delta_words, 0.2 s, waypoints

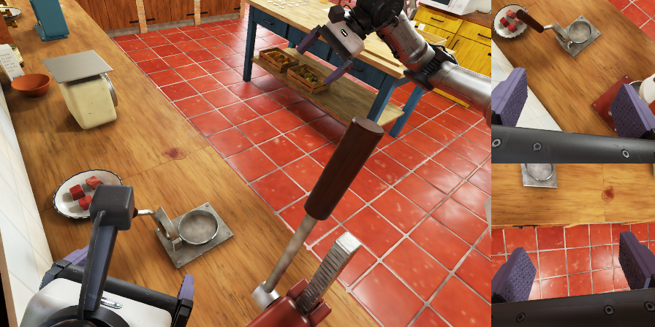R 199 291 654, -61 78 -11, -62 -39 68, 94. L -88 301 121, -1 66 75, 96 22 -18, 94. Base. Camera 1624, 7 70 71, 100 -9 0

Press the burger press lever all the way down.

hold
